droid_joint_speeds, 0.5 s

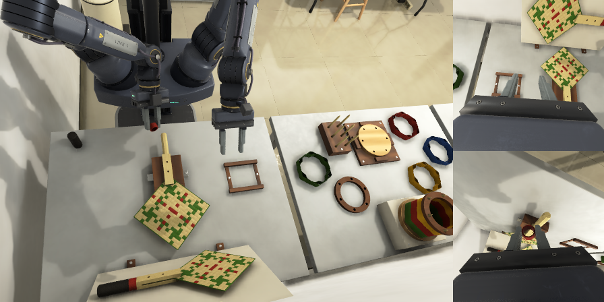R joints -11 36 50 140 -93 70 102, 337 -35 102, 65 -2 -76, -32 90 -30, 28. L joints -57 12 -47 112 -36 27 35, 512 181 226, 64 0 -77, 0 -100 0, 44. Torso joints 434. Base. Camera 835 -40 942, -39 25 -88, 20 96 19

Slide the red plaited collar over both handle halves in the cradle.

[-0.33, 0.45, -0.16, -0.02, -0.18, 0.16, 1.21, 1.00, 0.00, 0.00, 0.00, 0.00, 0.00, 0.00, 0.00, 0.60, 0.000, 0.000, 0.000, 0.000]
